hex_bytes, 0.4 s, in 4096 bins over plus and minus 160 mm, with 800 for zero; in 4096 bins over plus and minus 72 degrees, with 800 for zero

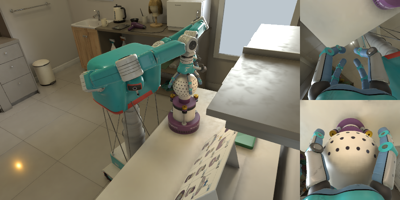R 145 528 927, -1 100 1, -99 0 -15, 126, tips 0 -78 121, 81 0 118, 0 82 118, -79 0 120. L 206 582 1185, 0 100 -1, -35 -1 -94, 31, tips 0 22 123, 23 0 123, 0 -22 123, -22 0 123. Base. Camera 783, -3 55 84, 100 6 0

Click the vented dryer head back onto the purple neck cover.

8018067838008008000008008008007C680081F80079783C81D800812800800800800800800C06800800800800800800800800800800800800800800800
